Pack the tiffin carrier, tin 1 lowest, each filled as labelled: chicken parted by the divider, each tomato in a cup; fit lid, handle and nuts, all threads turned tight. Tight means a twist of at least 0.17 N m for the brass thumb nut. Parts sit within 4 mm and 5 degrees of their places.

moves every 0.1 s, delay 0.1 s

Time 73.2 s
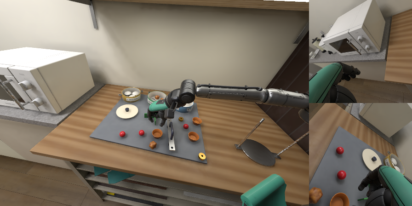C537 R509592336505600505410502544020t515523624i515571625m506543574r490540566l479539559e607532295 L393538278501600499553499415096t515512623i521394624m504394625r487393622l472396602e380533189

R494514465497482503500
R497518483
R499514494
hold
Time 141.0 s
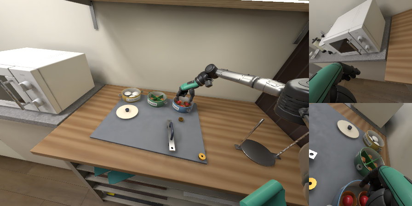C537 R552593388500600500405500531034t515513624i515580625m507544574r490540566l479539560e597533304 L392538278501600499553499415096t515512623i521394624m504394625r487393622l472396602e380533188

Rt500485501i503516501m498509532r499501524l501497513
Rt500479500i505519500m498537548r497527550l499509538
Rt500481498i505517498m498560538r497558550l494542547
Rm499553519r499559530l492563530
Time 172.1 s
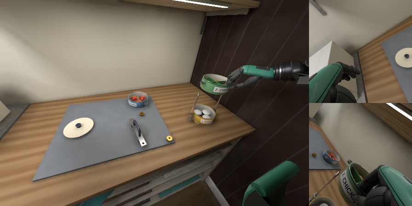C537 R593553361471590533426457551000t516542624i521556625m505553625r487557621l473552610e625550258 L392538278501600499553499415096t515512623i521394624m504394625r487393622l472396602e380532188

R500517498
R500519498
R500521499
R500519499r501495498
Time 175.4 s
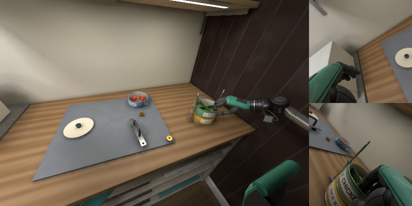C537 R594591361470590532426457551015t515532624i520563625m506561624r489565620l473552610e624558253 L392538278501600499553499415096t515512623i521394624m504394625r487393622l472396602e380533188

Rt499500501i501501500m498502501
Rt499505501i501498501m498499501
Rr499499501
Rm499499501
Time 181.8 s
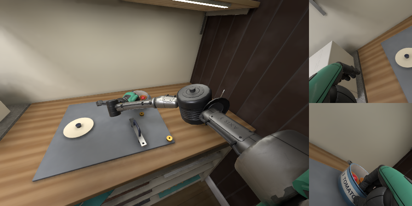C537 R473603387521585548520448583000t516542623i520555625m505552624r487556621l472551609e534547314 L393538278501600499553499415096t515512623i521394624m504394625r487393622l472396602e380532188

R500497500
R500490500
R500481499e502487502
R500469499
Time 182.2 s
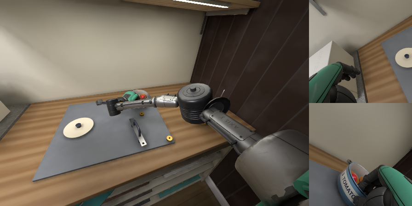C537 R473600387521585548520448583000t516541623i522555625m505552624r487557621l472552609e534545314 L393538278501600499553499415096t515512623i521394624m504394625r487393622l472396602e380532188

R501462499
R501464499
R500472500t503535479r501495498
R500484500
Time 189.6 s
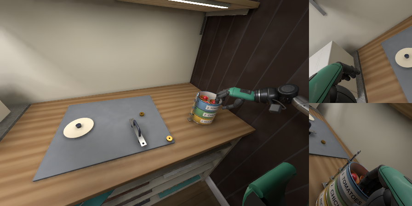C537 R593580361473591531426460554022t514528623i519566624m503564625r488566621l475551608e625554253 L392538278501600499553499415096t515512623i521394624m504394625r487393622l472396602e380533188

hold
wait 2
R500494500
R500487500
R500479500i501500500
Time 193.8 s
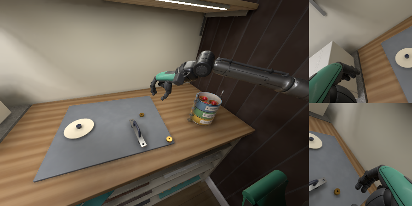C537 R506563353486597518424478561030t516525624i523569625m506571625r490541565l478539559e608528293 L392539278501600499553499415096t515512623i521394624m504394625r487393622l472396602e380533188

R427500494496501498500
R428504493496501497500
R430511493497501497500e431485526
R431519494497502497500e430491520
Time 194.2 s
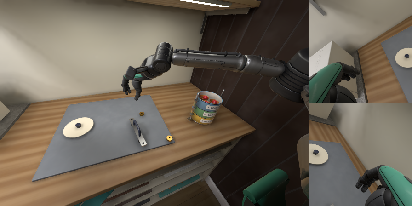C537 R477562349489599513424484563036t515522625i523573625m506573626r490540566l478539560e584518308 L393538278501600499553499415096t515512623i521394624m504394625r487393622l472396602e380533188

R434527495497502498500e431500515
R436534495497501498500e433510510
R439539496497501498500e434516505
R440541496497501497500e433520499
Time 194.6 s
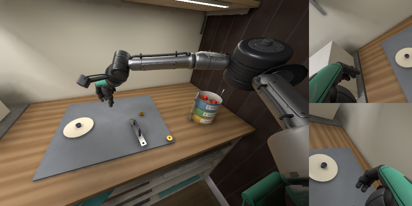C537 R450572346493599508424490564036t515522625i523573625m506573626r490540566l478539560e556517315 L393538278501600499553499415096t515512623i521394624m504394625r487393622l472396602e380533188

R441542496497501497500e434526493
R443540496497501498500e435529487
R448536497497502498500
R457530497e450532480
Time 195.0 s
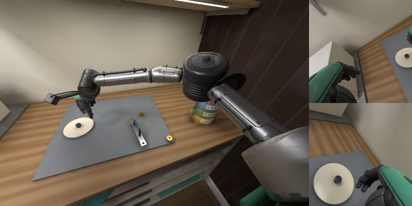C537 R426589343498600502424497565036t515522625i523573625m506573626r490540566l478539560e529527312 L393538278501600499553499415096t515512623i521394624m504394625r487393622l472396602e380533188

R469522498499501499500e464531482
R482513501e478522487
R493506503e491510493
hold
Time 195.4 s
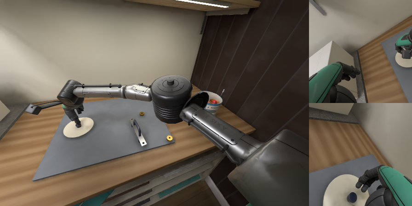C537 R413599342500600499425501566036t515522625i523573625m506573626r490540566l478539560e513538305 L393538278501600499553499415096t515512623i521394624m504394625r487393622l472396602e380533188

hold
hold
hold
hold
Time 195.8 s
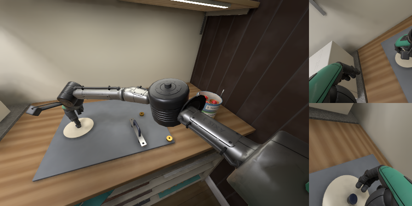C537 R412600342500600499425500566036t515522625i523573625m506573626r490540566l478539560e512539304 L393538278501600499553499415096t515512623i521394624m504394625r487393622l472396602e380533188

hold
R500499501
hold
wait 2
R501505500
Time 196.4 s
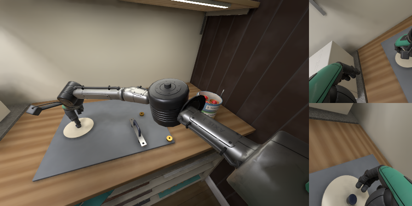C537 R412600343500600499425500566036t515522625i523573625m506573626r490540566l478539560e512539304 L392538278501600499553499415096t515512623i521394624m504394625r487393622l472396602e380533188

R501510500
R500513500e500513499
R499512499e500514499
R500511500e500512499
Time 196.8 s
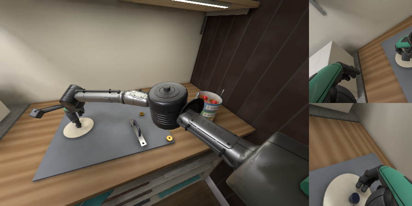C537 R412603343500600499425500566036t515522625i523573625m506573626r490540566l478539560e512541304 L393538278501600499553499415096t515512623i521394624m504394625r487393622l472396602e380533188

R500508500e500508499
Re500505499
hold
hold
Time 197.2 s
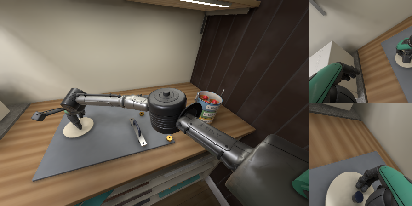C537 R412606342500600499425500566036t515522625i523573625m506573626r490540566l478539560e512545304 L393538278501600499553499415096t515512623i521394624m504394625r487393622l472396602e380533188

hold
Rt500503500i500498500m500496500
Rt500506500i500496500m500494500
Ri500496500
Rt500505500i500496500m500494500
Rt500505500i500496500m500494500
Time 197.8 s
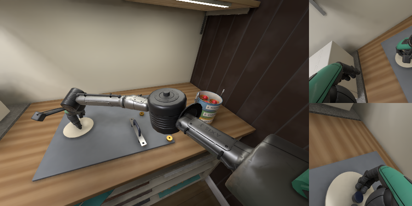C537 R412606343500600499425500566026t515527625i523569625m506567626r490540566l478539560e512545304 L393538278501600499553499415096t515512623i521394624m504394625r487393622l472396602e380533188

Ri500496500m500494500
Rt499504500i500495500m500494500
Rt499499499i500495500m500499499
Ri500495500
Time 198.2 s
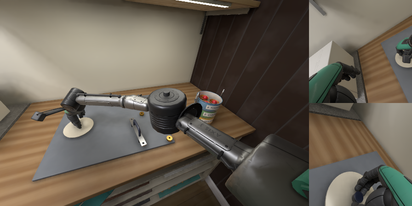C537 R412606343500600499425500566019t515530625i523565625m506562626r490540566l478539560e512545304 L393538278501600499553499415096t515512623i521394624m504394625r487393622l472396602e380533188

Ri500495500
Rt500502500i500500499m500499500
Rt501509499i500498499m500496499r500500499l501501499
Rt501512497m500495498r500500497l501501497
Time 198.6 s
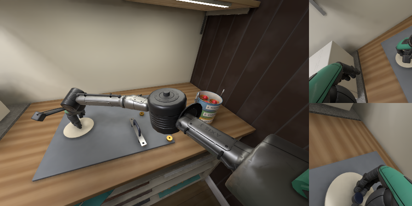C537 R412606343500600499425500567019t515527624i524560626m506562625r490540566l478539560e512545303 L393538278501600499553499415096t515512623i521394624m504394625r487393622l472396602e380533188

Rt501510497i499497499
Rt501510498i499495499m500494498r500500497l501500497
Rt501511497i499494498r500500497l501500498
Rl500500498
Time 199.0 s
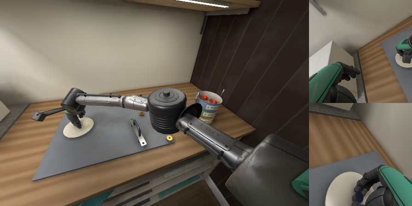C537 R412606343500600499425500566016t515530624i524561625m506561625r490540563l479539556e512545303 L393538278501600499553499415096t515512623i521394624m504394625r487393622l472396602e380533188

Rr500500497l500500498
Rl500500498
Rt501512497m500494497r500501497l500501498
R501493500m500493497l500501498
R503483500t501513496r500501498l500501498e507497504
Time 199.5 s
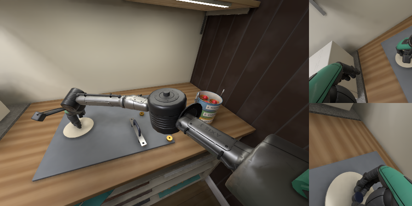C537 R413606342500600499425500566016t515530624i524561625m506561625r490541558l479540553e512545304 L393538278501600499553499415096t515512623i521394624m504394625r487393622l472396602e380533188

R515472502500499501500r500501498e521494514
R533467506500497500500l500501499
R551465510500496500500t501515496i499494498m499492497r499501499l500501499
R562467511500495500500t501516495i498493498m499492496r499501499
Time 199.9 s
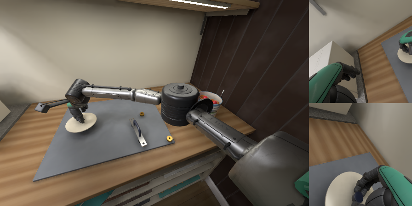C537 R423594345499600500423499564016t516530624i524561625m506561625r490542557l478541551e526542312 L392538278501600499553499415096t515512623i521394624m504394625r487393622l472396602e380533188

R567467512499494500500e570486520
R568468512499494499500r500501499e569486512
R568467512499494499500e567487505
R568468511499494499500e564490499
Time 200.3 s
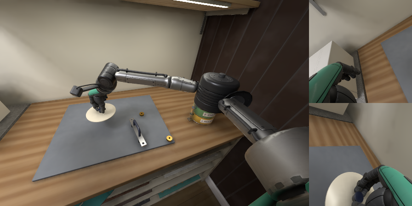C537 R446583349499600501419499559015t516531624i523561625m506561625r490543556l478542551e546538317 L393538278501600499553499415096t515512623i521394624m504394625r487393622l472396602e380533188

R568467512499494499500e561491494
R568468512499494499500e557493490
R568467513499494499500e554494486
R568468512499494500500e550495483
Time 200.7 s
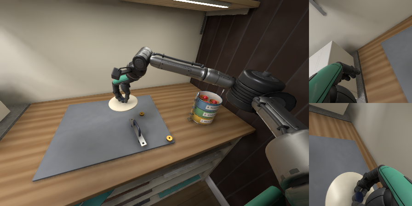C537 R476568355499600501414499551015t516531624i523561625m506561625r490543556l478542551e576534314 L393538278501600499553499415096t515512623i521394624m504394625r487393622l472396602e380533188

R568468512500494500500e545495481
R569469512500494499500e540496480
R570471512499494499500e536496479
R571476513499494500500
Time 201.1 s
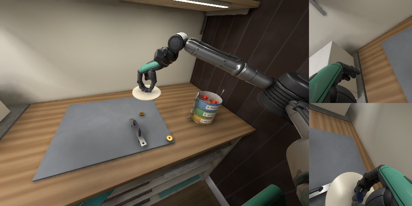C537 R500557359499600502411499545015t516531624i523561625m506561625r490543556l478542551e589533308 L393538278501600499553499415096t515512623i521394624m504394625r487393622l472396602e380533188

R572482514499494500500
R574489514499493499500
R574494513499494499500
R574498513500494500500t500515495m500492497
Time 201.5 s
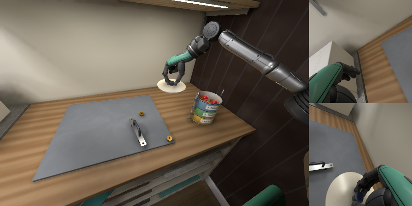C537 R532551364499600501407499537015t516531624i523561625m506561625r490543556l478542551e604533298 L392538278501600499553499415096t515512623i521394624m504394625r487393622l472396602e380533188

R574500514500494500500
R575502514500494500500
R574502513500494499500e508496492
R573504513500494499500
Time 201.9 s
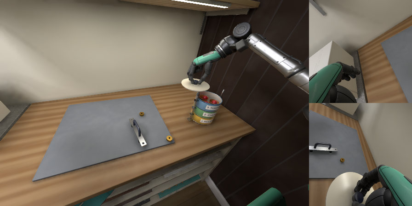C537 R558552369499600501405498530015t515531624i523561625m506561625r490543556l478542551e609534293 L392538278501600499553499415096t515512623i521394624m504394625r487393622l472396602e380533188

R562512511500495499500
R543529508
R523537504499498499500
R509534502
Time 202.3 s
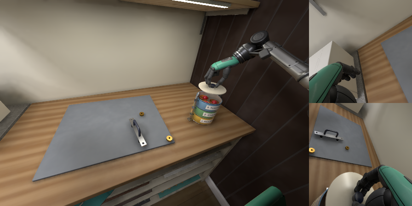C537 R581561373499600500403499524015t515531624i523561625m506561625r490543556l478542551e610535291 L392538278501600499553499415096t515512623i521394624m504394625r487393622l472396602e380533188

R502521501
R499510500
hold
R500499499
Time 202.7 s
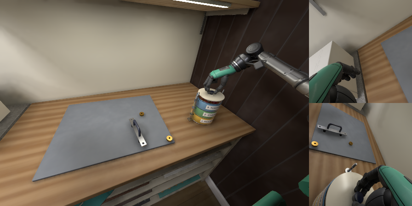C537 R581567373500600500403500523015t515531624i523561625m506561625r490543556l478542551e611536290 L393538278501600499553499415096t515512623i521394624m504394625r487393622l472396602e380533188

hold
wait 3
R499499499
hold
hold
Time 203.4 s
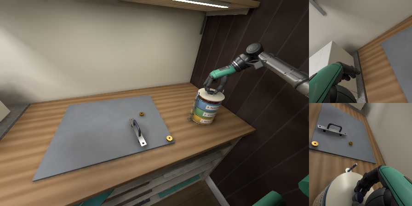C537 R581567373500600500403500524015t515531624i523561625m506561625r490543556l478542551e611536290 L393538278501600499553499415096t515512623i521394624m504394625r487393622l472396602e380533188

hold
R501502500500501502500
R502505500499501504500
R502507500499501504500
R500507500
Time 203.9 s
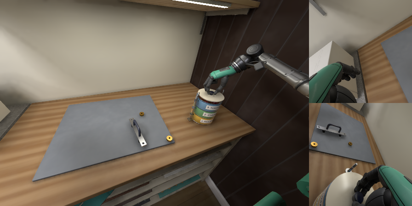C537 R582568373496600500403497524015t515531624i523561625m506561625r490543556l478542551e612537290 L393538278501600499553499415096t515512623i521394624m504394625r487393622l472396602e380533188

R500507500
R500506500
R500504500
hold
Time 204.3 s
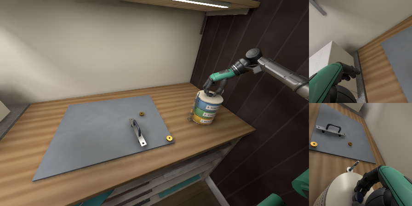C537 R582571373496600499403496525015t515531624i523561625m506561625r490543556l478542551e612537289 L393538278501600499553499415096t515512623i521394624m504394625r487393622l472396602e380533188

hold
R500499499
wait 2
Rt500507498i500496499m500495498
R500500500t501500500i500499500m500499500
Rt500499500i500501500m500501500
Rt500499500i499502500m500502500
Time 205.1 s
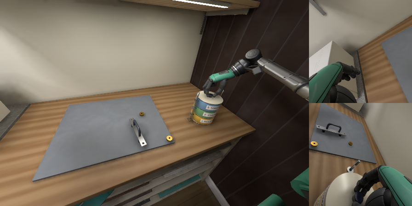C537 R582572373496600500403496525018t515529624i523562625m506562626r490543556l478542551e612537289 L393538278501600499553499415096t515512623i521394624m504394625r487393622l472396602e380533188

Rt500498500i500503500m500503500
Rt500498500i500503500m500503500
Rt500495500i500505500m500505500r500499504l500499503
Rt500494500i500504500r500499503
Rt500494501r500498507l501498506
Rt500495501r500499504l500499504
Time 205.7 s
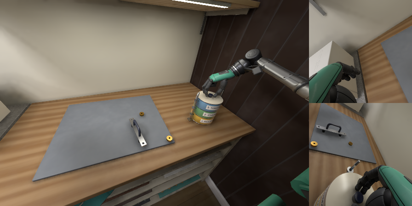C537 R582572373496600500403496525029t515524624i523568625m506568626r490542559l478541553e612537289 L393538278501600499553499415096t515512623i521394624m504394625r487393622l472396602e380533188

Rl500500503
Rr500500502l500500502
Rt500498500r500500502
Rr500500502
Rt500499500r500500502l501500501
R500498500
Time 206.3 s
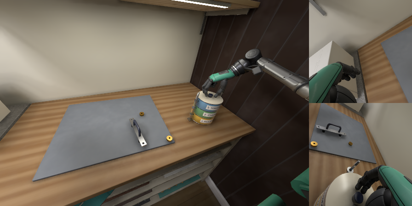C537 R582571373496600500403496525031t515522624i523568625m506568626r490541565l478540558e612537289 L393538278501600499553499415096t515512623i521394624m504394625r487393622l472396602e380533188

R500489500
R497479499t500501500l500499501
R484471493500497500500t500503500
R467470487500493499500
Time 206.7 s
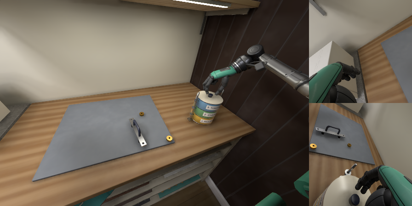C537 R579565372495600499403496524031t515523624i523568625m506568626r490541565l479539559e611536290 L392538278501600499553499415096t515512623i521394624m504394625r487393622l472396602e380533188

R450479481500490499500r500500501
R439491477500488499500
R434499475500487500500e496499505
R432500475500486500500e492498509
